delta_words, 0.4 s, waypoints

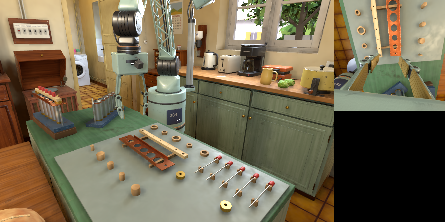R -145 287 786, -1 100 2, -88 0 -47, 78. Base. Camera 426, 0 34 94, 100 0 0

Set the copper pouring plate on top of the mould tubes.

R right 44 down 44 near 89 tipnear 1 ccw 10 tipright 1 B500500500
